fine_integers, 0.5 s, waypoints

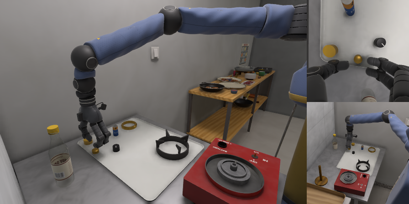R 921 -570 52, -1 0 -100, -39 92 1, 43, tips 0 -33 159, 15 32 160, -15 32 160. Base. Camera 1019 71 446, -50 -80 -33, -85 53 -1
92093,-57017,5156,6160,-30734,-64,4254,0,-3326,15894,1517,3199,16012,-1517,3157,16020,0,0,0

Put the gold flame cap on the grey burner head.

92194,-56961,598,6164,-30664,-305,4273,0,-3358,15879,1517,3230,16023,-1517,3187,16032,-1,8,0
